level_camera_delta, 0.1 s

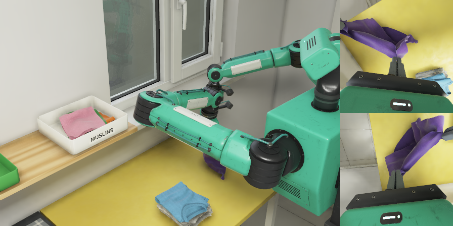R 187 957 1654, -4 98 -17, -59 -16 -79, 2. L 158 960 1487, 1 99 12, 24 12 -96, 2. Base. Camera 1907, 0 49 87, 100 0 0

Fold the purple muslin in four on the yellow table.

R501489499500502501498 L492488500500509500498 B500500500
